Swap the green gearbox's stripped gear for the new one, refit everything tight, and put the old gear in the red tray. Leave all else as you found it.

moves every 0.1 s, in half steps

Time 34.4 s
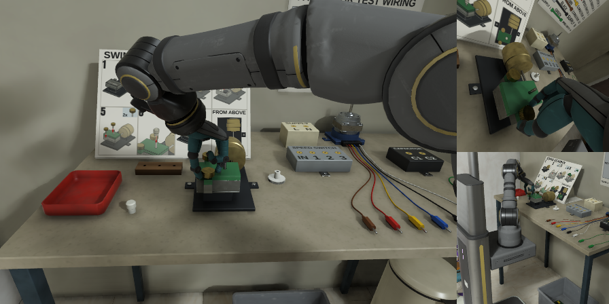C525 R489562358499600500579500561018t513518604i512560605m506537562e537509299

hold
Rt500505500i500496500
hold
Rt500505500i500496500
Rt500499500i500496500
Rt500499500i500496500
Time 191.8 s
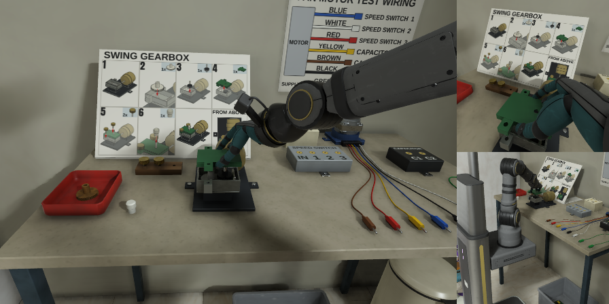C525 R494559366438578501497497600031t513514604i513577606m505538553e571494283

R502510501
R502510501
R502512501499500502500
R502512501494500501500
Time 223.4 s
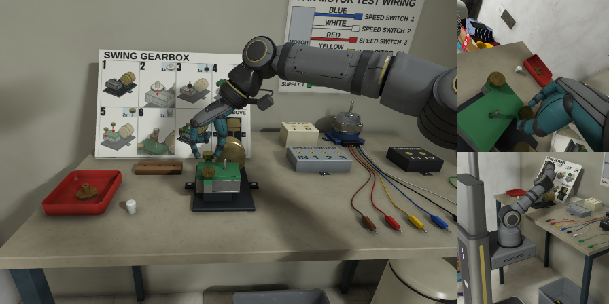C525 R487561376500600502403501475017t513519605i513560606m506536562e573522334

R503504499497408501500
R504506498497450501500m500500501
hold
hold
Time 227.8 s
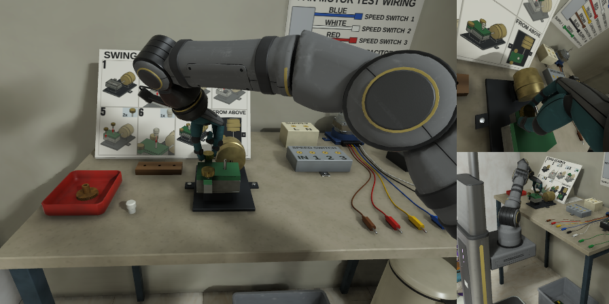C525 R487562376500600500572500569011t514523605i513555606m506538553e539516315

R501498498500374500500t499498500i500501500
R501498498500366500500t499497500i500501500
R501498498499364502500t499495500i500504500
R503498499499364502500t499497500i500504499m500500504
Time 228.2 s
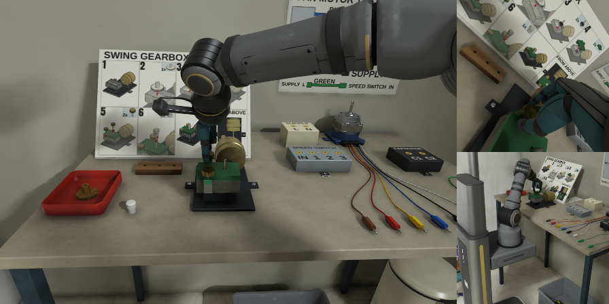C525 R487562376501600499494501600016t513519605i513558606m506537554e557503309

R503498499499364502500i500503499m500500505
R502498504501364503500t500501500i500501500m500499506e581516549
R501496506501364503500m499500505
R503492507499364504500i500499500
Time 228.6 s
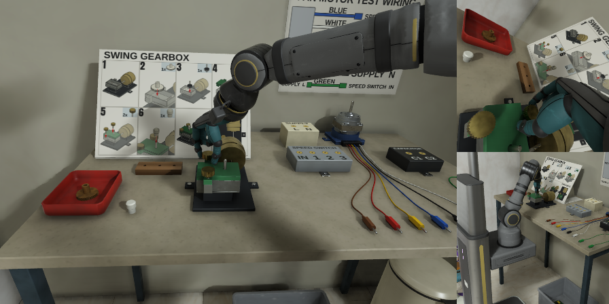C525 R487563375503600500422502562018t513518605i513561606m506536560e570504315

R504490505498364506500
R504492505497364505500m500500501
R504496505498364503500m500500501
R502500504499370502500
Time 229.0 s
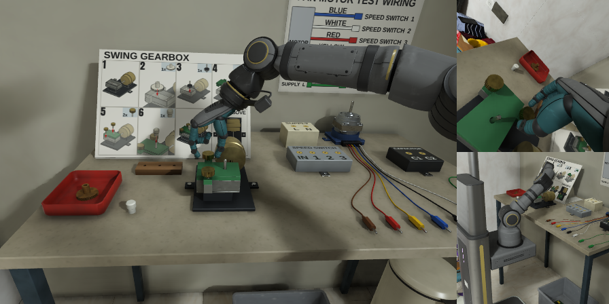C525 R487561376501600501401501484017t513519605i513560605m505536562e573522334

R504504501497410501500
R503506499497454501500
hold
hold
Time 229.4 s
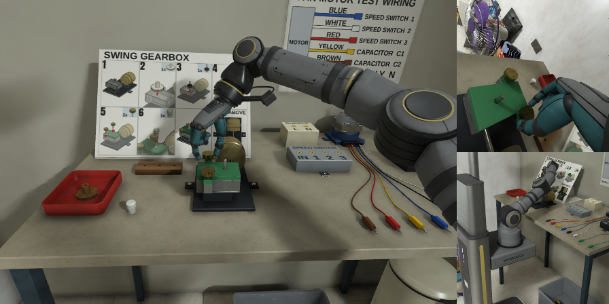C525 R487562376499600501415500447017t513519605i513560605m505536562e562531338

R503500499498500499500
hold
hold
Rt500503500i500497500
Rt500506500i500495500
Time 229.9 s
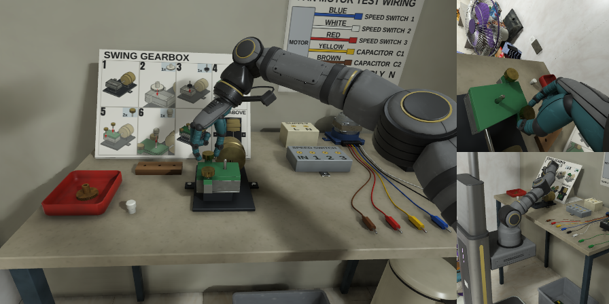C525 R487562376500600500416500446015t513520605i513559605m505536562e562531338

hold
Rt500500499i500495500
Ri500495500
Rt500505499i500497499
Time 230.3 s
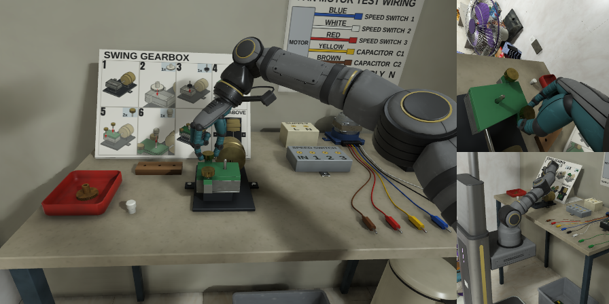C525 R487562375500600500416500447013t513520604i513555606m505536562e562531338

Rt501513497i501492497m500500498
Rt501519495i502487495m500500497
R502498501500508500500t501519495i502485495
R502498501500544500500m500500497e555472494
R500498500500586500500m500500497
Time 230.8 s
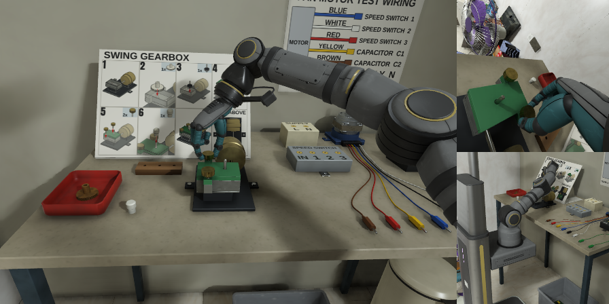C525 R487562376500600500411500454010t513523604i513554605m505537559e564530338

R501496498500620500500t501516496i502487496
R501498498500636500500m500500497
R501500498501640503500t503518495i502486496
R503502500502642501500i502486495m500500498
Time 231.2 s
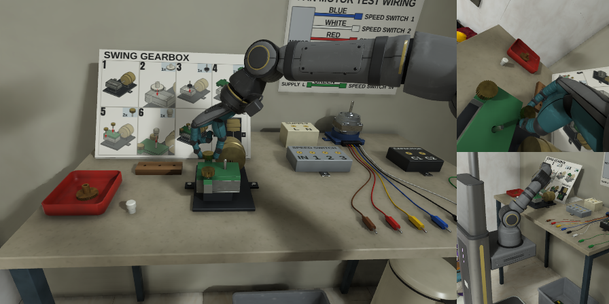C525 R487562376501600500402501519010t511523605i514554605m505537556e575511324

R502502501502642501500t505517495m500500498
R502498501502644501500e421456411
R502498501502644501500
R502498501502644501500i501484495m500501499
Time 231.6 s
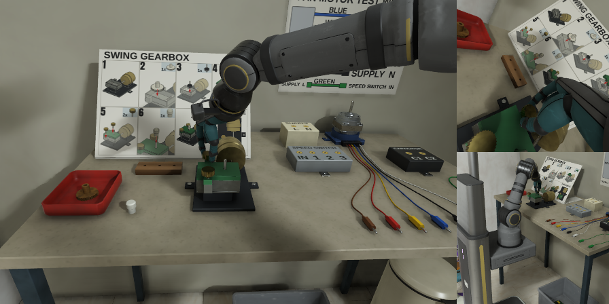C525 R487562376500600498461502592009t511525604i514556605m505537554e563501308

R502498501503644499500
R502498501504644498500
R502498501502638497500
R503498499502630497500
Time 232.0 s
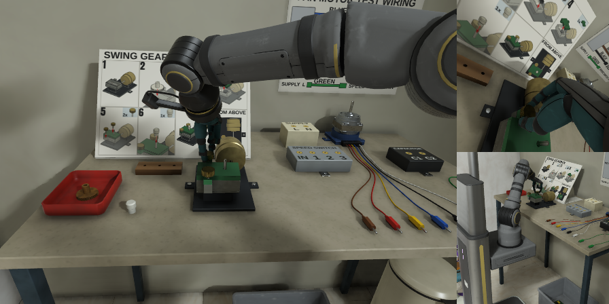C525 R487562376499600499536501593010t513524604i513555605m505538553e546509312

R501498498502604497500
R502498497501564496500
hold
hold
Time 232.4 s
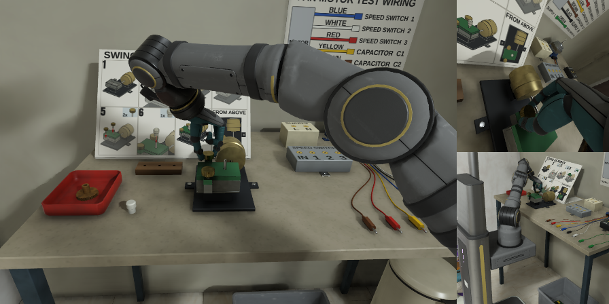C525 R487562376500600500581500559010t513523605i513555605m505538553e534522316

Rt504512497i501490497
R501498498500500500500t503507498i500494498
hold
Rt501507498
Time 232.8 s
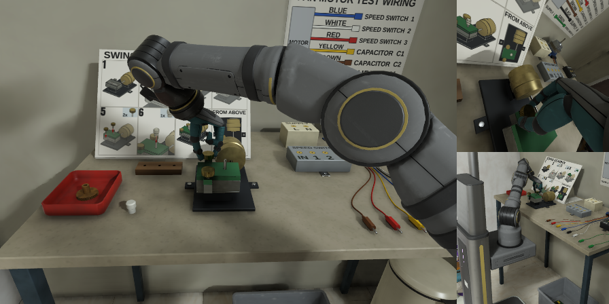C525 R487562376500600500581500558011t514523604i513556605m505538553e534522316

R503498499500492500500t500504499i500496499
R503498499500476500500t500501500i501499500
R503498499500450500500t500499500i501500500
R502498501499414502500t500498500i501501500e580424480
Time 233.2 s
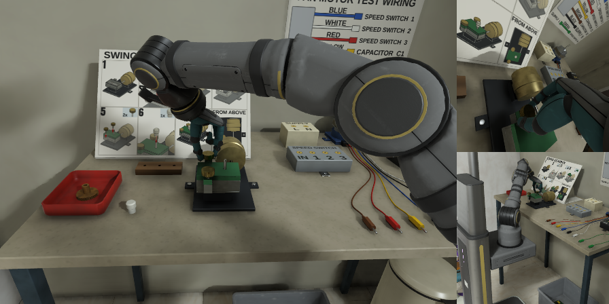C525 R487562376500600500573500569012t515522605i513557605m505538553e537518315

R502498501499384502500t499498500i500502500
R503498499500368500500t500497500i500503500
R502498497502364501500t500498500i500501500
R501500498500364500500
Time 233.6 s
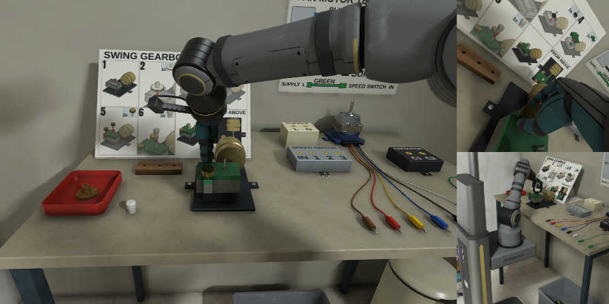C525 R487562376501600500506500600016t515520605i513559605m505538553e555504309

R501500498499364502500t499499500i499500500m500499504
R502500501499364502500m500500505e577500526
R501498503501364503500m500499505
R502494504499364504500m500500502
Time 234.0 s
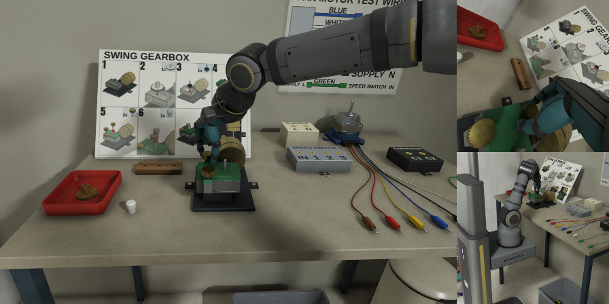C525 R487563375502600499438502578017t514519605i512560605m505537557e568502312

R502492504499364504500m500500501
R502490504499364504500m500500502
R502494504499362504500t499500500
R502498504498362503500m500499503
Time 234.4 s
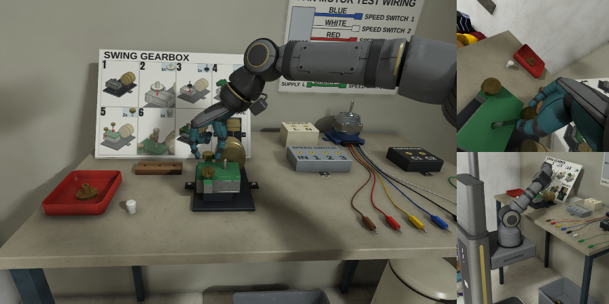C525 R487562375501600502400501497017t514519605i512560605m505536559e574518331

R503502502496384502500m500500502
R504504501497428501500i501500500m500500502
hold
R503502499498492499500
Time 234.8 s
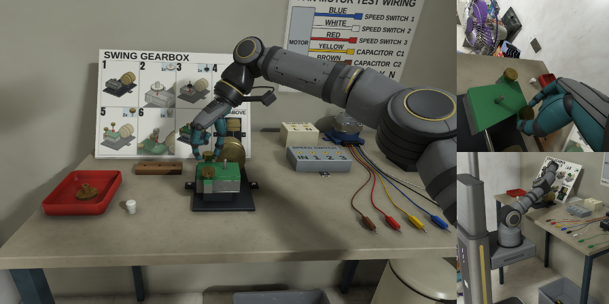C525 R487562376500600501415500447017t513519605i513560605m505536561e562530338

hold
hold
hold
R503498499t500506500i500496500
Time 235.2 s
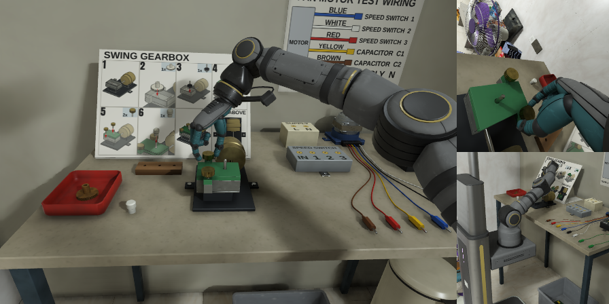C525 R487562376500600500415500447017t513519605i513560605m505536562e561531338

hold
Ri500496500
Rt500499500i500496500
Ri500495500
Rt500507498i500496499
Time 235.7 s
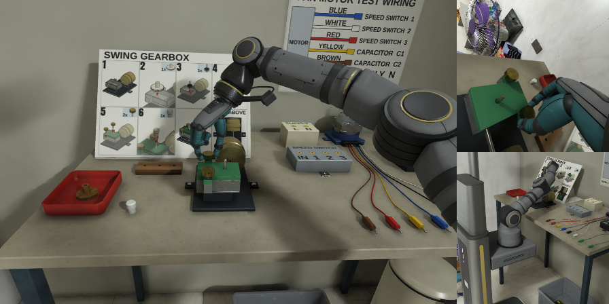C525 R487562376500600500415500447013t513520605i513555606m505536562e561531338

Rt501515496i501491497m500500498
Rt502520494i502486495m500500497
R502498501500520500500
R500498500500564500500t501518495m500500497e574456485
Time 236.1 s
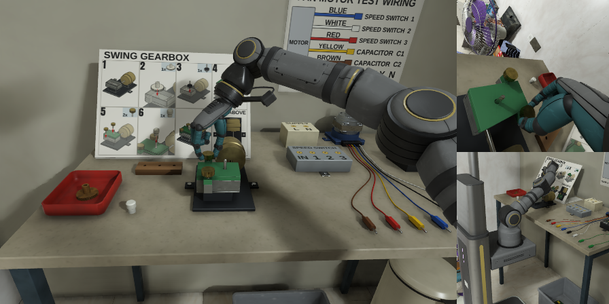C525 R487562376500600500412500453010t513523604i513554605m505536559e562530337

R500498500500606500500i502486495m500500497
R501498498502632501500
R501500498501640503500
R503502499499642502500m500500497
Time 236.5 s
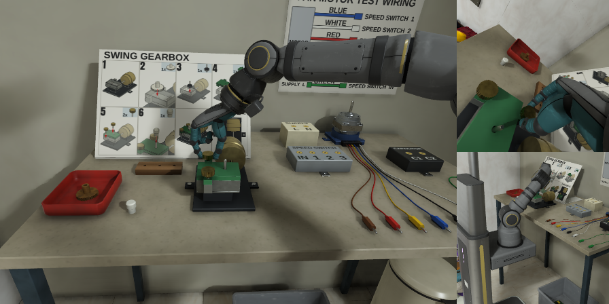C525 R487562376501600500404501529009t511523604i513554605m505536556e575514327

R502502501499642502500
R502500501500642500500
R502498501502644501500t506516495m500501499e423472432
R503498502502644501500
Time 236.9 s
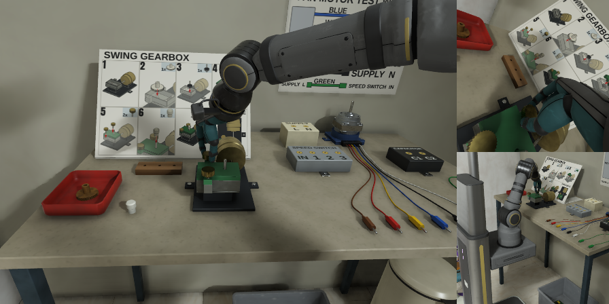C525 R487563375501600498451502587009t510525604i513556605m505536554e564501308

R503498502504644501500
R502498501504644498500
R502498501502642497500
R502498501502634497500
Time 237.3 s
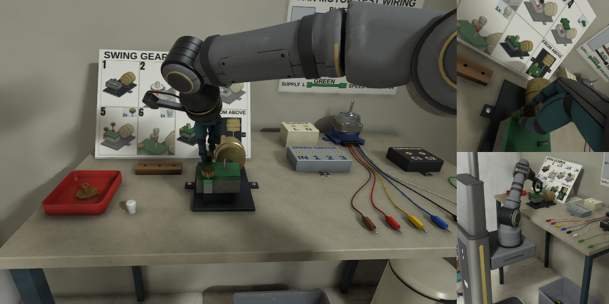C525 R487562376498600499545501589010t513524604i513555605m505537553e549507311

R501498498501622496500
R501500498501584496500
R502500497499544497500
hold
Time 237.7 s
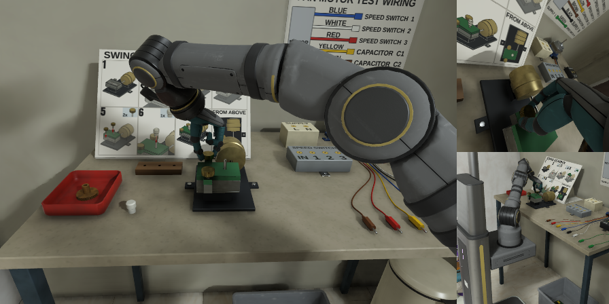C525 R487562376499600500581500559010t513524604i513555605m505537553e534521316

hold
hold
hold
R501498498500484500500t501513496i502488496m500501499
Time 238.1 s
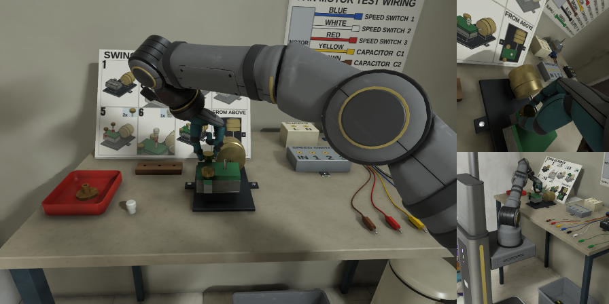C525 R487562376500600500581500559010t514524604i513555605m505537553e534522316

R501498498500462500500t500505499i500495499m500500499
R502498501500426500500t500499500i500501500m500499500
R502498501500394500500t500498500m500499501e593416472
R503498499500374500500t500498500i501501500
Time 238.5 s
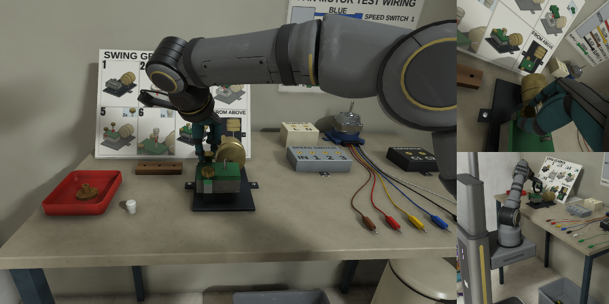C525 R487562376500600500545500590013t514521605i513557605m505537553e543511313

R502498497500366500500t499498500i500502500
R501498498502364501500t499498500i500502500
R501498498499364502500
R502500501499364502500t500499500
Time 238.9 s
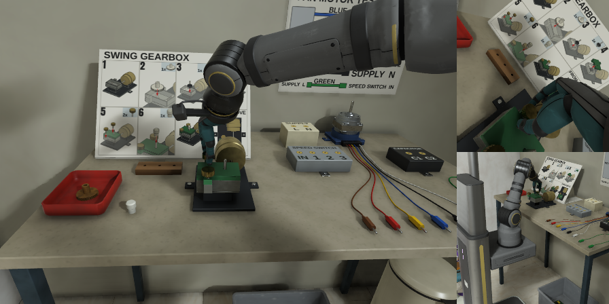C525 R487563375501600499473501596016t513520604i513559605m505537554e560501307

R501498503499364502500e578514549
R499496504501364503500
R502492504499364504500
R504492505498364506500i500499500
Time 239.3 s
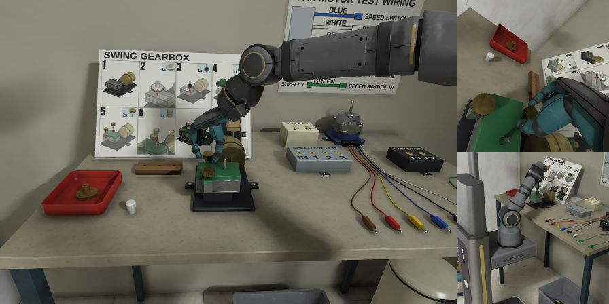C525 R487563375502600501407502535016t514520604i513559605m505537554e573507319

R504492505498362506500t499499500m500500504
R504496505498362503500i500501500m500500505
R502500504499370502500m500499506
R503504502497410500500m500500504
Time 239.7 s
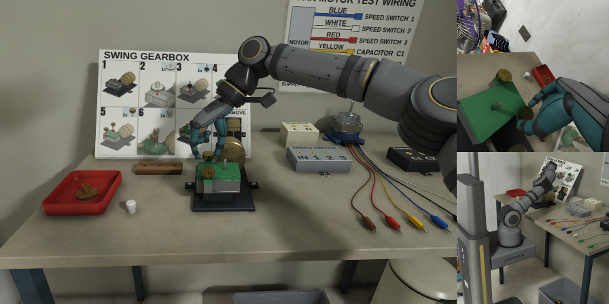C525 R487562376500600502407501464016t513519604i513559605m505536558e568526336

Rm500500503
R506502499
R504500498498498499500
R503500499m500500501
